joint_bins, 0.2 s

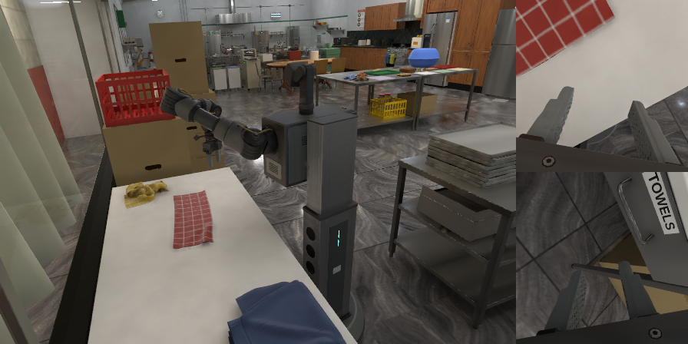R joints 79 35 -115 109 -23 -11 -2, 480 -74 790, 15 62 -77, 40 67 62, 35. L joints 125 39 -124 122 -67 17 21, 454 282 991, 0 0 -100, 53 -85 0, 59. Torso joints 703. Base. Camera -1026 860 1604, 80 -45 -40, -51 -86 -5

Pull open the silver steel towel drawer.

115 119 130 112 144 133 105 82 128 128 128 128 128 128 128 136 128 128 128 128
